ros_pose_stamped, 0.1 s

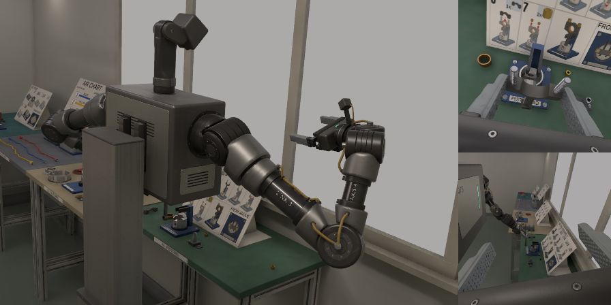R 323 -314 618, 10 99 -7, 94 -7 33, 110. L 366 443 175, 77 -1 -64, -2 -100 0, 69. Base. Camera -778 -1217 920, 64 72 -26, 75 -65 6
right_pose: {position: {x: 0.3233, y: -0.3142, z: 0.6185}, orientation: {x: -0.452, y: -0.575, z: -0.576, w: 0.365}}
right_gripper: {position: 0.1100}
left_pose: {position: {x: 0.3660, y: 0.4430, z: 0.1746}, orientation: {x: 0.906, y: -0.009, z: 0.423, w: 0.003}}
left_gripper: {position: 0.0694}
base: {forward: 0.0000, left: 0.0000, turn_left: 0.000}

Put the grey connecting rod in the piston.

right_pose: {position: {x: 0.3231, y: -0.3145, z: 0.6184}, orientation: {x: -0.452, y: -0.575, z: -0.576, w: 0.365}}
left_pose: {position: {x: 0.3711, y: 0.4420, z: 0.1743}, orientation: {x: 0.906, y: -0.007, z: 0.424, w: 0.004}}
left_gripper: {position: 0.0595}
